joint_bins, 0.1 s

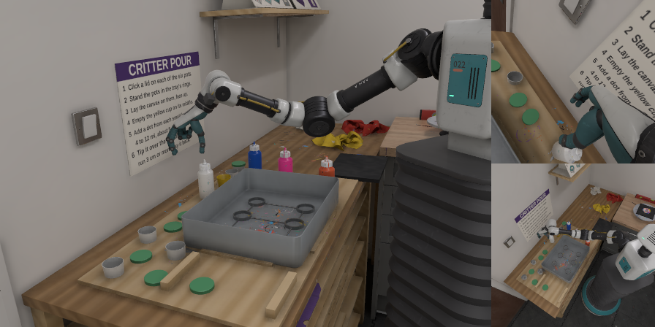R joints 35 43 76 28 -78 15, 537 -577 210, 0 0 -100, 89 -45 0, 68, tips 15 5 125, 24 88 125, 6 88 125, -10 40 66, -21 39 60. Torso joints 445. Base. Camera 890 621 568, -39 -86 -32, -90 43 -4

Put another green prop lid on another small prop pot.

126 123 125 123 133 128 180 128 128 128 128 128 128 128 128 128 128 128 128 128 128 128 128 128 128 128
